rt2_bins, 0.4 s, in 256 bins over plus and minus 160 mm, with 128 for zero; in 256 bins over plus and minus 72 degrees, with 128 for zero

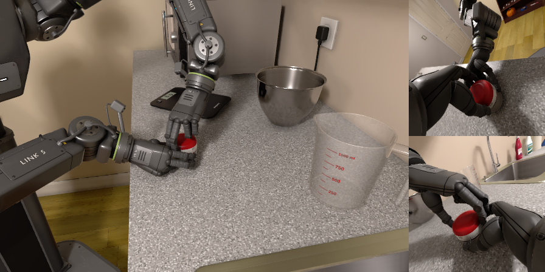R 464 230 937, 13 88 -45, 99 -16 -2, 55, tips 13 5 105, 20 73 106, 6 72 105, -9 36 47, -19 35 42. L 465 238 965, 0 0 -100, -7 100 0, 56, tips 13 -4 105, 20 -73 105, 4 -73 105, -9 -36 47, -18 -35 43. Camera 801 -186 1299, -47 72 -51, 84 55 0

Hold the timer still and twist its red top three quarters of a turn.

0 128 128 128 128 128 128 127 128 128 128 128 128 128 128 128 128 128 128 128 128 128 128 128 128 128 128 128 128 53 129 137 128 128 122 128 128 122 128 128 128 128 128 128 128
